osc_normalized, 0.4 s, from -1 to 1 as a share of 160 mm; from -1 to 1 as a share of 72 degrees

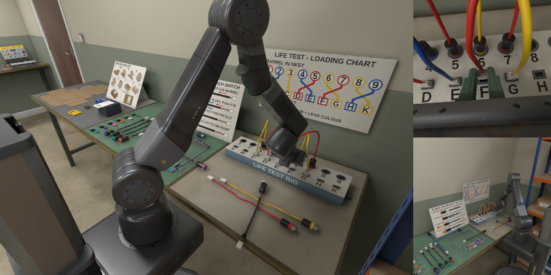R 591 -222 89, 70 -4 -71, -3 -100 3, 16. Base. Camera -144 -414 605, 65 56 -51, 65 -76 -2

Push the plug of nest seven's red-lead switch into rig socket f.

[-0.002, 0.001, -0.055, 0.000, -0.024, 0.007, 1.00, 0.000, 0.000, 0.000]
